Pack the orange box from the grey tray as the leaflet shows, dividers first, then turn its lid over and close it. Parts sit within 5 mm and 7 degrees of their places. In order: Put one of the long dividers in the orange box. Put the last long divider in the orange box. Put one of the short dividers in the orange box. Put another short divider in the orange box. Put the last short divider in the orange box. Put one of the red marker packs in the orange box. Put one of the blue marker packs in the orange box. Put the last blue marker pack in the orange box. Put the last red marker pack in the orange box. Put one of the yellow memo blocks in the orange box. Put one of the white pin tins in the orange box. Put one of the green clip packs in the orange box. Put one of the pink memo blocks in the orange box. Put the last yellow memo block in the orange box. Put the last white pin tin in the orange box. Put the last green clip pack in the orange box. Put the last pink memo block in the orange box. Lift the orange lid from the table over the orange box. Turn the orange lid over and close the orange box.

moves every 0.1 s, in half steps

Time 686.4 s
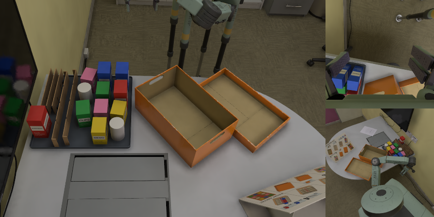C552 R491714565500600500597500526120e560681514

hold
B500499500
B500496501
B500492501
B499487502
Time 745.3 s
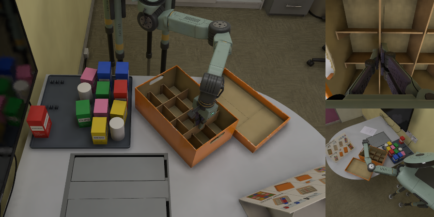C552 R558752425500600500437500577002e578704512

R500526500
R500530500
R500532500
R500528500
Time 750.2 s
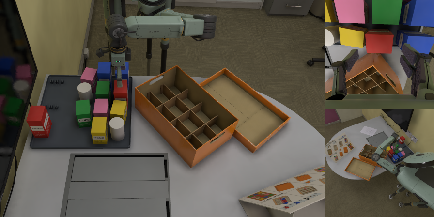C552 R474728466500600500493500600090e557684498

R499526498500502500500
R499550498
R499566498500504500500e507536487
R500562500
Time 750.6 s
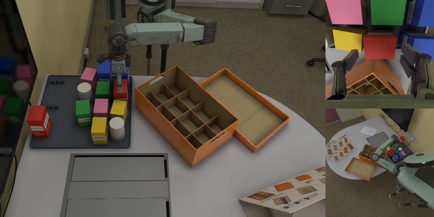C552 R474738466500600500495500600090e558688496

R500556500
R500540500
R500522500
hold
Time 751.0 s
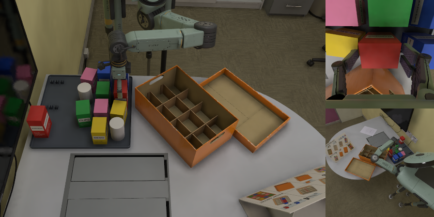C552 R473745466500600500495500600090e559692495

hold
hold
R500500500500500500483
hold
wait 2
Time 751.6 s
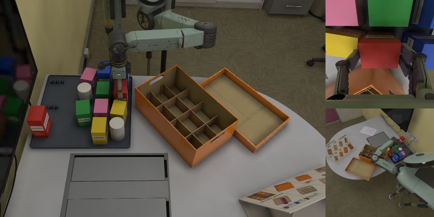C552 R473745466500600500495500600078e559692495

hold
hold
hold
R500500500500500500497
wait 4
R500472500
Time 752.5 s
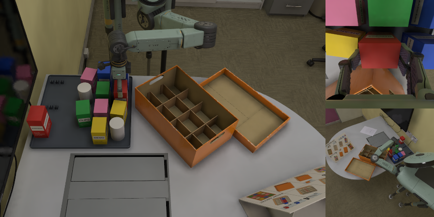C552 R473745466500600500495500600075e559692495

R500440500
R500416500
R500406500
R500406500
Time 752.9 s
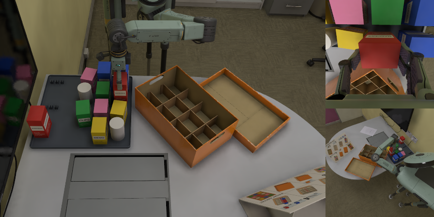C552 R474730466500600500495500600075e557686497

R500406500
R506408499500498500500
R518408495500494500500
R545420491500486500500
